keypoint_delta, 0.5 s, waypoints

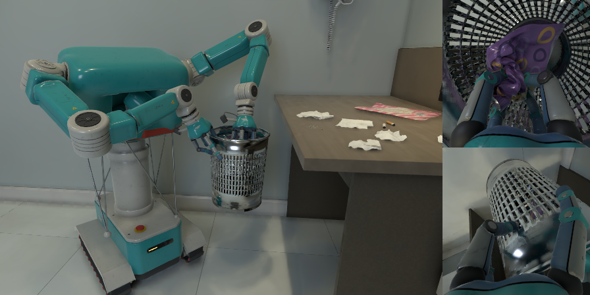R -31 315 921, 47 87 16, 82 -50 29, 0, tips 0 -8 121, 75 0 122, 0 3 121, -80 0 120. L 78 331 961, -5 93 -37, -96 6 28, 0, tips 0 12 121, 11 0 120, 0 1 114, -11 0 121. Camera 898, 0 31 95, 100 0 0

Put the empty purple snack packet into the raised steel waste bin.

R498500500504498500503497500t500522484i500500500m500467464r496500497 L500502500477501506524498492t500519501i518500502m500471508r482500501
